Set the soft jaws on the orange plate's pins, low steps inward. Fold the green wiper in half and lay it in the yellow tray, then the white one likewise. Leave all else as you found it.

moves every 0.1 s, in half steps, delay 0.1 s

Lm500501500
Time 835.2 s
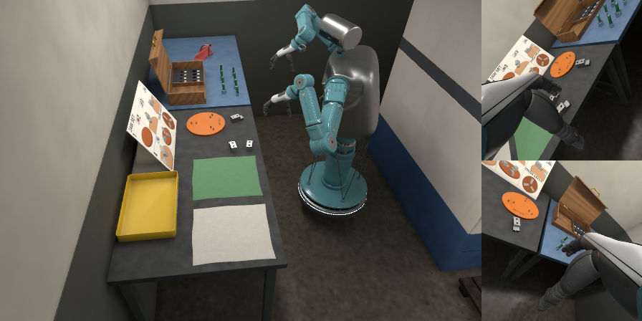C542 R552710670500600500404500530096t515488623i521606624m504606625e587664735 L541726587500600500596500471096t515512623i521394624m504394625e587731536

R500502512t500506501i500494501m500494500 L491504496t500494501i500506501m500506500
R500508531t500511501i500489501m500488500 L475512494500498500500t500489501i500511501m500512500e511494496
R498514559t500511501i500488501m500488500 L454522490500494500500t500488501i500512501m500512500e515492493
R498520583t500512500i500488500m500488500 L434532484500492500500t500487500i500512500m500512500e509494495
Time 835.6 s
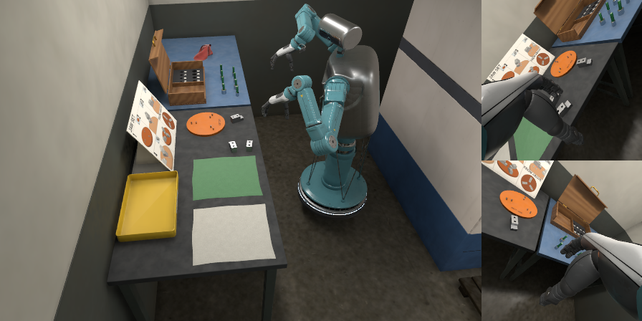C542 R552711672500600500404500530091t515494624i521599626m504600625e587664738 L538728586500600500596500471090t515506624i521401626m504400625e587731536

R498522597t500512500i500489500m500488500 L420538480500490500500t500488500i500511500m500512500
R496524603t500512500i500489500m500488500 L415540479499490503500t500488500i500511500m500512500
R497522604t500506500i500498500m500498500 L415542479499490503500t500494500i500503500m500502500
R500524605t501518498i500490499m500495499 L417548478501492502500t501482498i500510499m500505499
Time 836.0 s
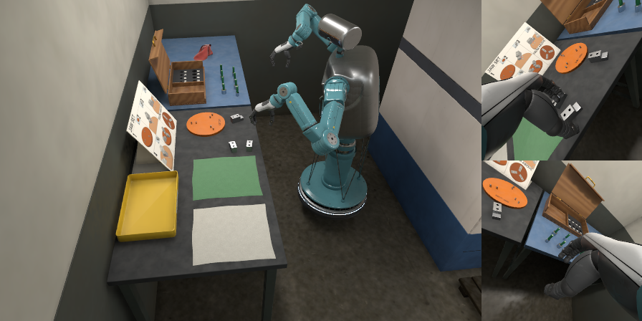C542 R551716695500600499404500529058t515510624i521583626m504583625e592670756 L520736582500600500598500479057t515489624i521417626m504417625e588729535

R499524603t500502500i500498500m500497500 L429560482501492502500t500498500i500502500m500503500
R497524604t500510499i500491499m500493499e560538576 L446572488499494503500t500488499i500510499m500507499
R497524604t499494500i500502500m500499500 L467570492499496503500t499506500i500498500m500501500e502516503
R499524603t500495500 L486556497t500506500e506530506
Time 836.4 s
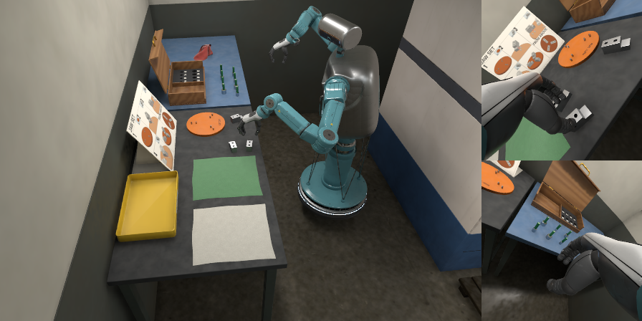C542 R551721717500600500404500530043t515519624i521576625m504579625e603679775 L507749578500600500599500483041t515479624i521424625m504422625e587725535

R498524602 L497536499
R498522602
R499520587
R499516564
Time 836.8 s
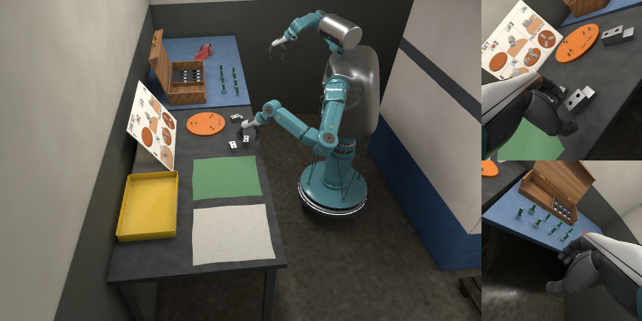C542 R551726739500600499404500530052t515513624i521580625m504580625e618689787 L506755578500600500599500484051t515487624i521420625m504420625e588730535

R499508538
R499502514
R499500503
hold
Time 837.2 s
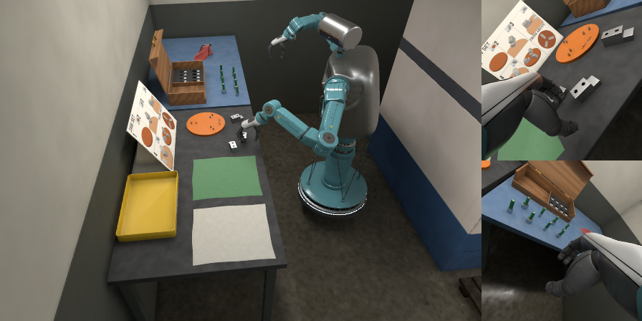C542 R551728746500600500404500530052t515513624i521580625m504580625e625693791 L506755578500600500599500484051t515487624i521420625m504420625e588730535

hold
L498500504
L491500517500498500500
L482500532500496500500
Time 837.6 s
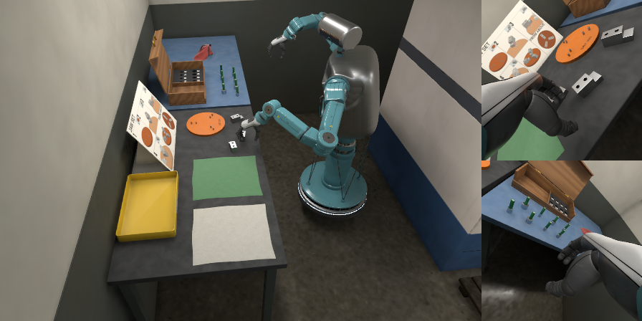C542 R551728746500600500404500530052t515513624i521580625m504580625e625693791 L506756579500600500599500484051t515487624i521420625m504420625e588729535

L476498545500494500500
L474500546500492500500e456340505
L474500546500490500500e452330529
L476502549502492499500e450380541
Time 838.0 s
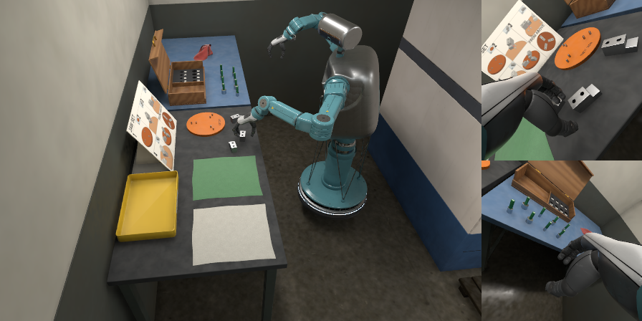C542 R551728746500600500404500530052t515513624i521580625m504580625e624693791 L501755587500600499599500489051t515487624i521420625m504420625e581707535

L477502547502494499500
L485502530
hold
L499498503
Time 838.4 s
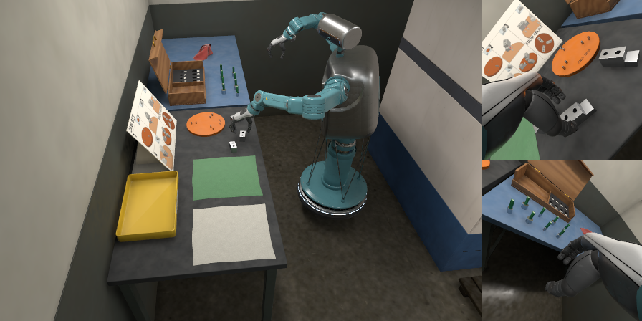C542 R551728746500600500405500530052t515513624i521580625m504580625e624693791 L497756595501600499600499493051t515487624i521420625m504420625e571688543

hold
L500502500t500498500i500501500m500501500
L502516499501502502500t500494500i500505500m500504500
L501532497501504502500
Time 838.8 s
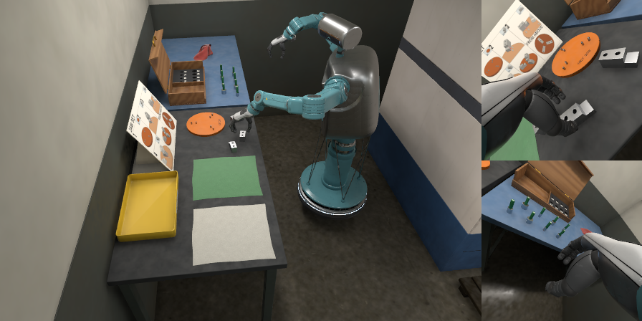C542 R551728746500600500404500530052t515513624i521580625m504580625e624693791 L497756595500600500600499493051t515487624i521420625m504420625e571688544

L501542497t500495500i500505500m500504500
L499542498t500496500i500505500m500504500
L500530500m500504500
Lt499497500i500504500m500504500
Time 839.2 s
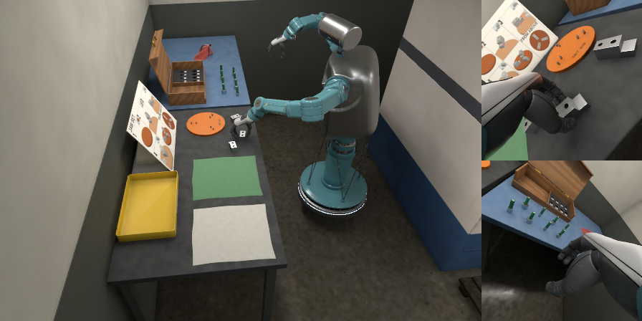C542 R551728746500600500404500530052t515513624i521580625m504580625e624693791 L497764595500600500600500491038t516480624i521427625m504426625e570691543

Lt499497500i500504500m500504500
Lt500497500i500504500m500504500
Lt500501500i500504500m500504500
Li500504500m500504500
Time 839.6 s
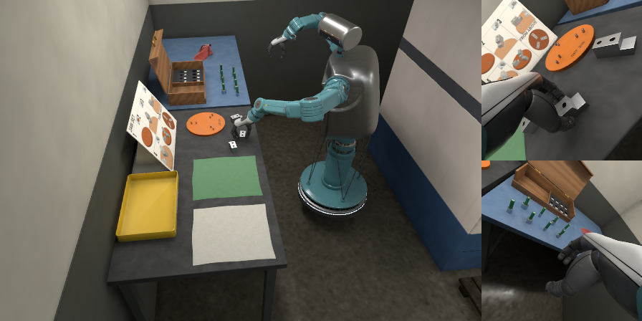C542 R551728746500600500404500530052t515513624i521580625m504580625e625693791 L497765595500600500600500491031t515478624i521432625m504431625e570691544

Li500504500m500504500
Li500504500m500504500
Li500504500m500504500
Li500505500m500504500
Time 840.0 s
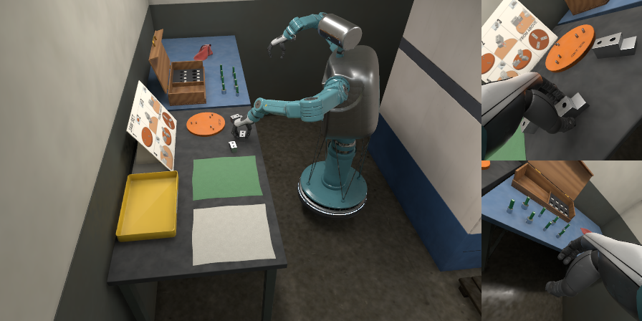C542 R551728746500600500404500530052t515513624i521580625m504580625e625693791 L497765595500600500600500491028t515479624i521437625m504436625e570691544

Li500499500m500504500
Li500499500m500504500
Lt500496500i500503499m500499500
Lt501490499i500508498m500501499
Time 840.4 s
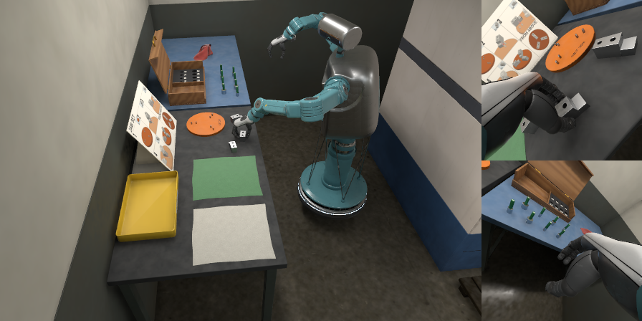C542 R551728746500600500404500530052t515513624i521580625m504580625e624693791 L497765595500600500600500491026t515480624i521437626m504439625e570691544

Lt501484497i500511497m500503498
Lt501484497i499511497m500505498
Lt501483496i499512496m500506498
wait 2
L500482500
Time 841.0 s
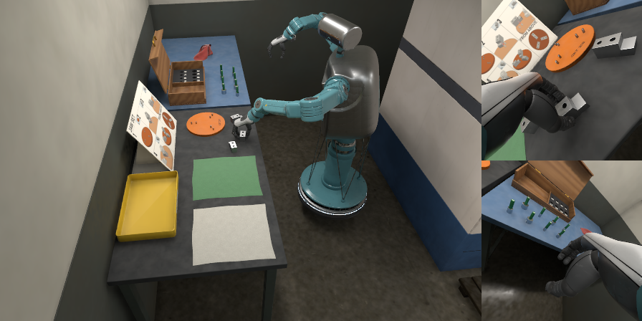C542 R551728746500600500404500530052t515513624i521580625m504580625e624693791 L497765595500600500600500491023t515477624i521440625m504439625e570691544

L500460500
L492434502500498500500
L483422506500492500500
L452440517500476500500
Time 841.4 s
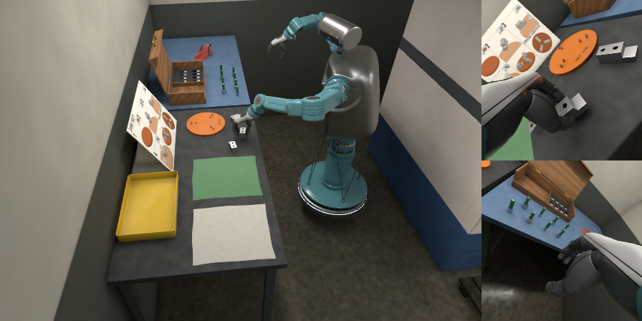C542 R551728746500600500404500530052t515513624i521580625m504580625e624693791 L496757595500600500600500492023t515477624i521440625m504439625e571689543

L422472530500460500500
L407494539499454498500
L405498540500452500500
L404498539501452502500e422504607
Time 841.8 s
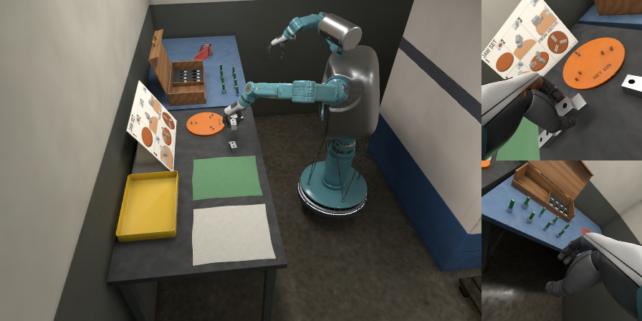C542 R551728746500600500405500530052t515513624i521580625m504580625e624693791 L482750600501600500599499516023t515477624i521440625m504439625e559677559

L404500539499452503500e424538599
L411506535499456503500e432558590
Re500500500 L421512531499460503500e442574586
L447526520499472503500e459570560
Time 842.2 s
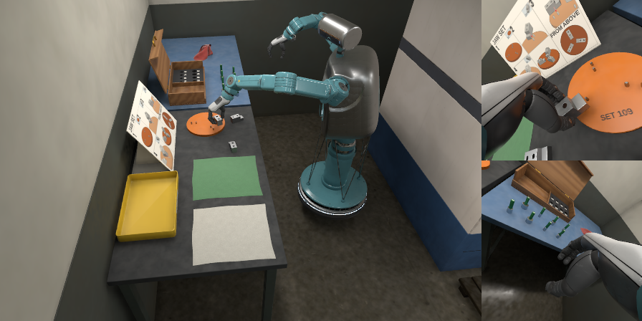C542 R551728746500600500405500530052t515513624i521580625m504580625e624693791 L463750609501600500587499549023t515477624i521440625m504439625e544683581

L476538507500486500500e482552525
L493528497e494530501
Le497508499
L499500498499500503500
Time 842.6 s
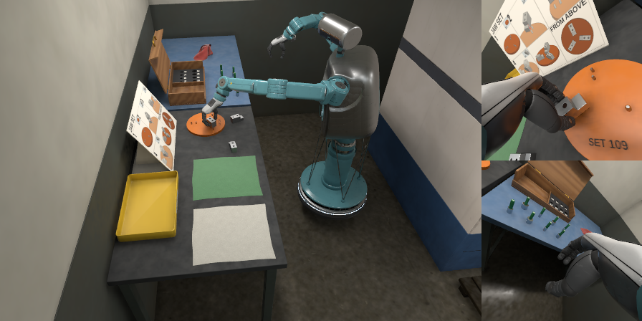C542 R551728746500600500404500530052t515513624i521580625m504580625e625693791 L456756612501600501580499560023t515477624i521440625m504439625e538694589

L500498500
hold
hold
L500504500
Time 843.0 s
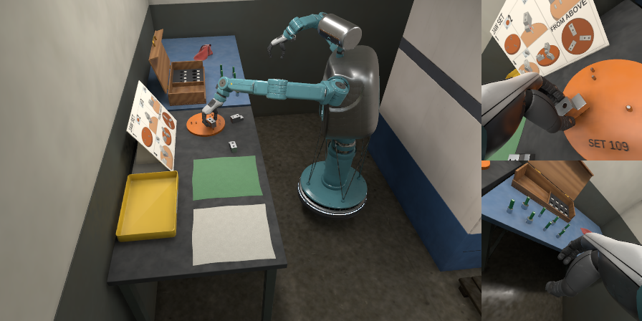C542 R551728746500600500404500530052t515513624i521580625m504580625e625693791 L456756612500600500580500560023t515477624i521440625m504439625e538694589

L500508500
L503510501502500499500
L503510501
L500512500
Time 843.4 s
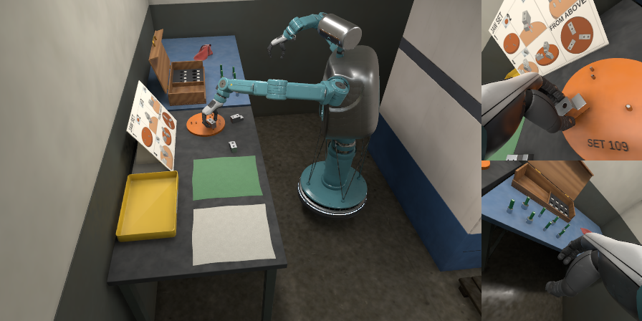C542 R551728746500600500404500530052t515513624i521580625m504580625e625693791 L456757612500600501580500560023t515477624i521440625m504439625e538695589

L500512500
L500510500
L500510500
L500510500
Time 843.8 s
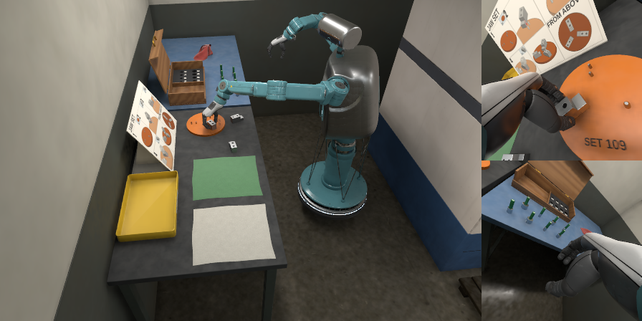C542 R551728746500600500404500530052t515513624i521580625m504580625e625693791 L456760612500600501580499560023t515477624i521440625m504439625e537696589

L500510500500502500500
hold
hold
hold
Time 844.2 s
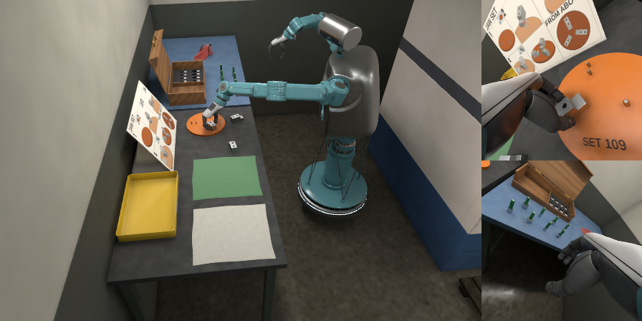C542 R551728746500600500404500530052t515513624i521580625m504580625e625693791 L456761612500600501581500559023t515477624i521440625m504439625e537696589

R504500514 L502504499t501491498i500506498m500502499
R509500530 Lt500499500i500500501m500501500
R515500552 Lt500501500i500499500m500499500
R521500569501498502500 L500502500t500502500i500499500m500498500
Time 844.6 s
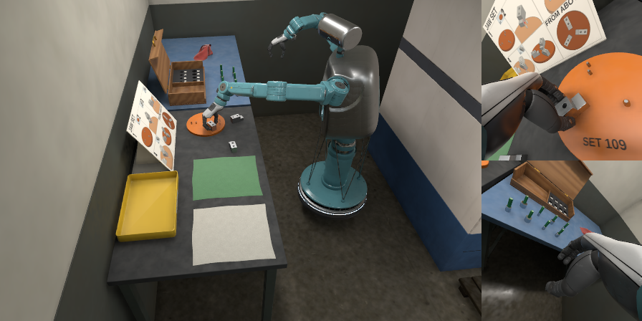C542 R552728749500600500404500530052t515513624i521580625m504580625e627694792 L456762612500600501581500559024t515478624i521439626m504439625e537696589

R523500577e567518511 L500486500t500502500i500498499m500498500
R522500575 L503464501t500502500i500497500m500497500
R517498560 L509436499500506500500t500507500i500487500m500488500
R513500541 L521424497497514499500t500511500i500483500m500483500
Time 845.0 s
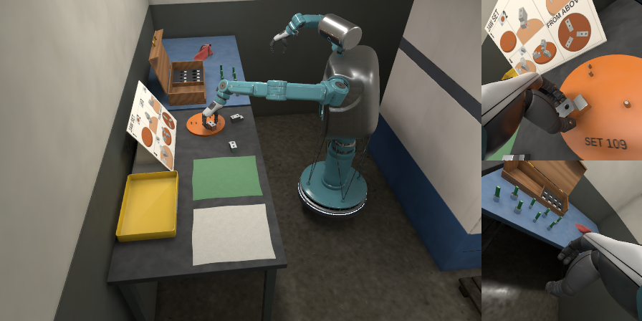C542 R556728764499600500404499529052t515513624i521580625m504580625e640698795 L456758612500600501581499559029t515481624i521437625m504436625e538695588

R505500520 L546434491497530499500t500507500
L571456486499546498500t500502500
L581468484502552499500t500498500
L582470486502554499500e563502395
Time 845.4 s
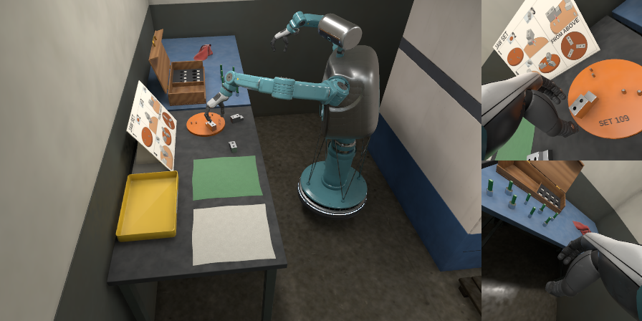C542 R558728770499600500404499529052t515513624i521580625m504580625e644700795 L465745610500600499591500541054t515489625i521420626m504420625e545686575

L583468487502554499500e563516404
L582468486501554497500
L582470486501554497500
L578472486501550497500
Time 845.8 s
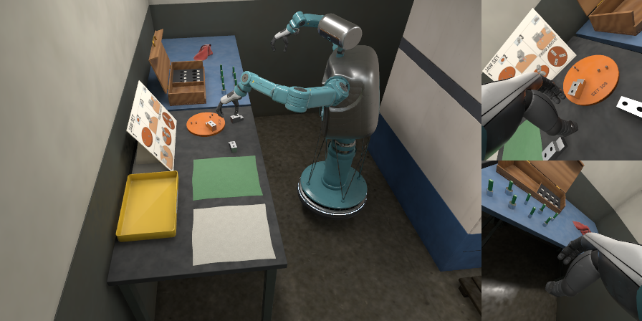C542 R558728770499600500404499529052t515513624i521580625m504580625e644700795 L480739607500600500600500508052t515487625i521420625m504420625e558688554

L561478489502540499500
L543484493500528500500
L521492497499514498500
hold
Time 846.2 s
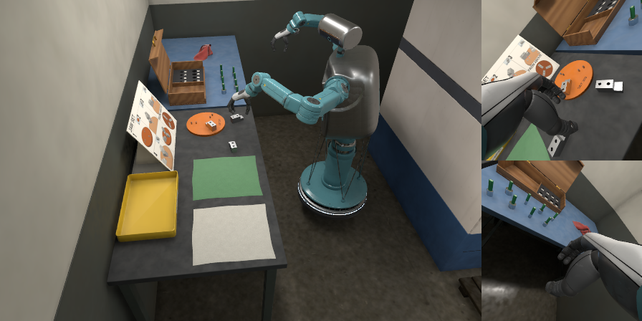C542 R558728769499600500404499529052t515513624i521580625m504580625e644700795 L496733605499600500596501473052t515487625i521420625m504420625e568693544

hold
hold
hold
hold
L501500495500502500500
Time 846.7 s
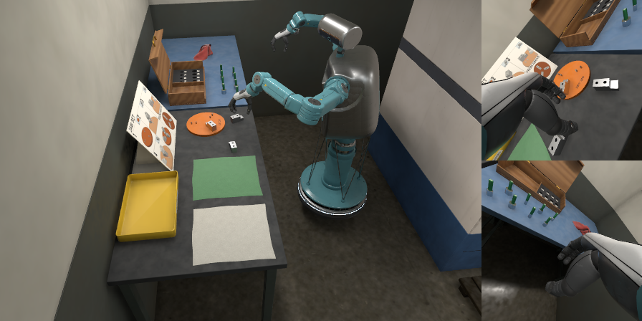C542 R558728770499600500404499529052t515513624i521580625m504580625e644700795 L497733605500600500596500472052t515487625i521420625m504420625e569693544

L504502488499502498500
L507502484
L509504480498502497500
L512506477498504497500e515502491
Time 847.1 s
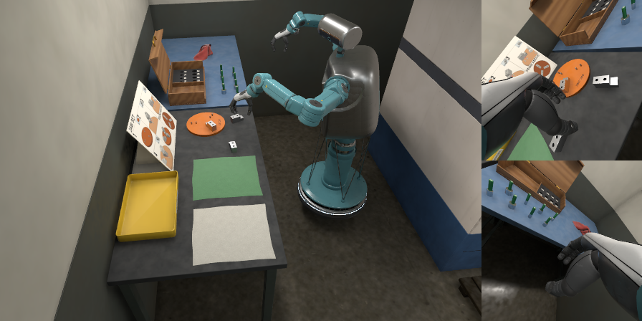C542 R558728770499600500404499529052t515513624i521580625m504580625e644700795 L498733602501600499596499471052t515487625i521420625m504420625e570694543

L516508472500504496500e521504488
L518508471499504494500e521512485
L519512470500506493500e523516484
L523514472500508493500e524514486
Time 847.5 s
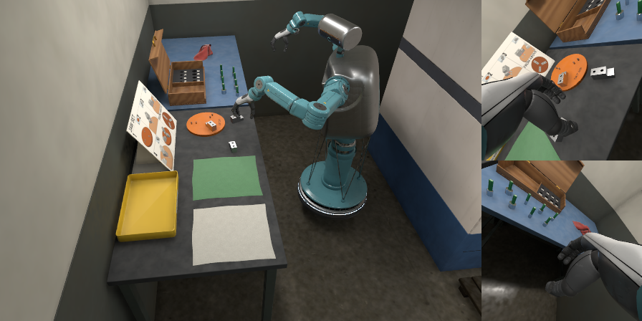C542 R558728770499600500404499529052t515513624i521580625m504580625e644700795 L501735596505600498594495467052t515487625i521420625m504420625e574696540

L528516476502512492500e524520486
L529522483504514491500e522528487
R500500500 L530524487507516491500e519534489
L532524495508520490500
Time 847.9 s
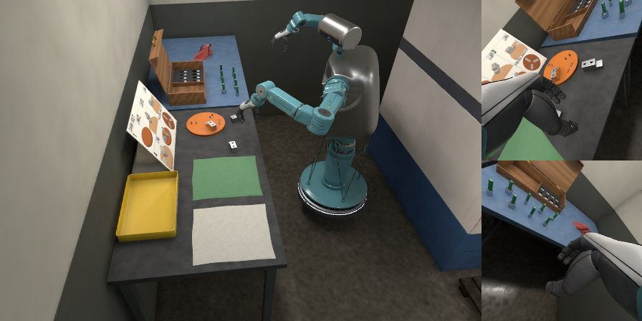C542 R557728770499600500404499529052t515513624i521580625m504580625e644700795 L507739591511599500591490459052t515487625i521420625m504420625e579701536

L532526507511524491500
L532526518512528493500e507540496
L532526530512532493500e504528500
L534522540513536495500e500510500
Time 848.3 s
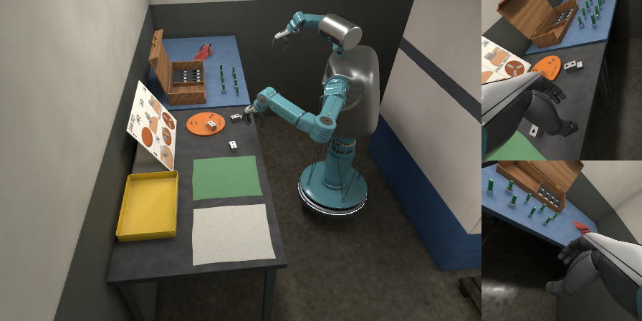C542 R558728769500600500404500529052t515513624i521580625m504580625e644700795 L515745594517598505580489442052t515487625i521420625m504420625e582709535

L533516550517540497500e494478501
L534514561518546499500
L534510568517548501500e481362527
L534506575518552503500e471396529
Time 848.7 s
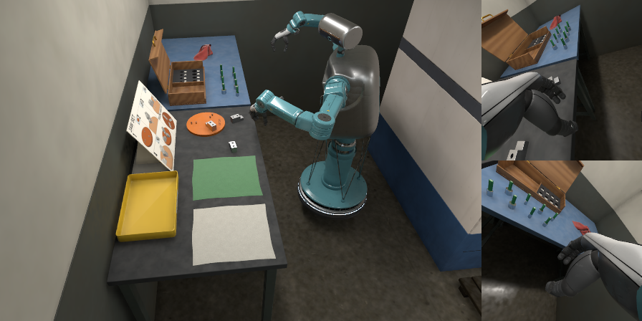C542 R558728769499600500404499529052t515513624i521580625m504580625e644699795 L522748606521597510558496418052t515487625i521420625m504420625e581706535

L534494575519554508500
L540492579517556509500
L540488579515558510500
L541484576513560511500
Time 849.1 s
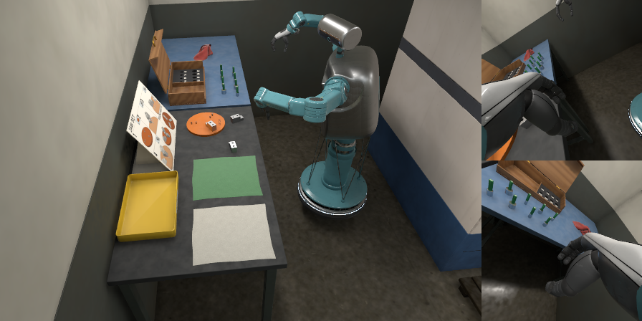C542 R558728769499600500404499529052t515513624i521580625m504580625e644700795 L530747622521597513521508403052t515487625i521420625m504420625e573690542

L543482572512560512500
L546482566511558514500
L547482558508556514500
L544482550505554513500
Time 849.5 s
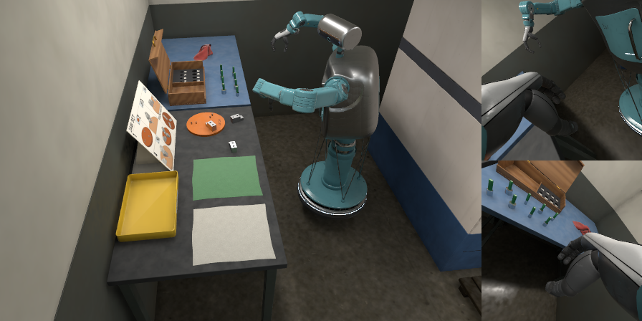C542 R558728770500600500404499529052t515513624i521580625m504580625e644700795 L539744637517598512477515404052t515487625i521420625m504420625e563685551

L542484543504552514500
L539486535503548512500
L537488527500544512500
L531490521497540511500
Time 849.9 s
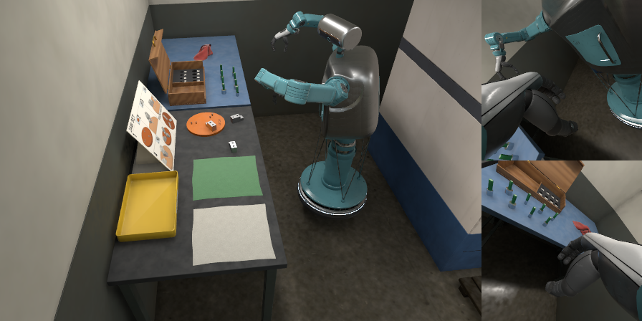C542 R558728770500600500404499529052t515513624i521580625m504580625e644700795 L548740645511599508442513420052t515487625i521420625m504420625e556681561

L528490516497536511500
L525492511496532509500
L521494508497530507500
L517496506497526507500
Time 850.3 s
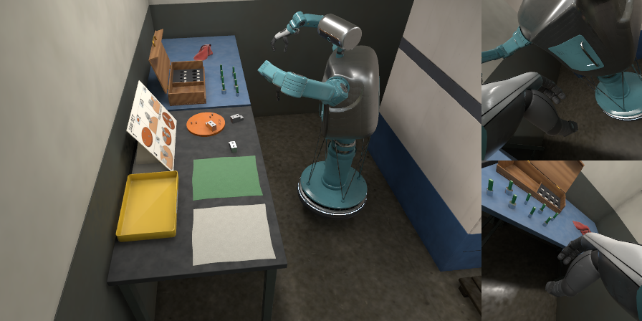C542 R558728770499600500404499529052t515513624i521580625m504580625e644700795 L553738648504600504422506438052t515487625i521420625m504420625e553677568

L514498503497520507500
L510498501496514505500
L507498500497512502500
L505498501497508502500
